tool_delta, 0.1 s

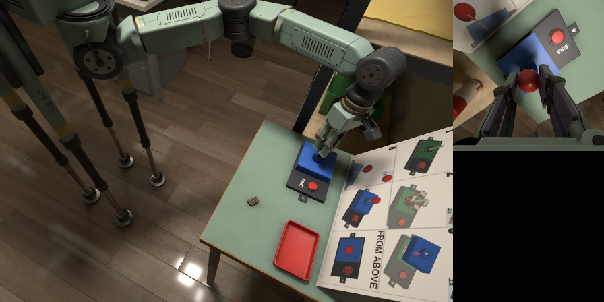R 321 511 409, 0 100 -1, -89 -1 -45, 33. Base. Camera 617, 7 80 59, 100 -8 0

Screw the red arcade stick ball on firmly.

R500500500501499549469 B500500500
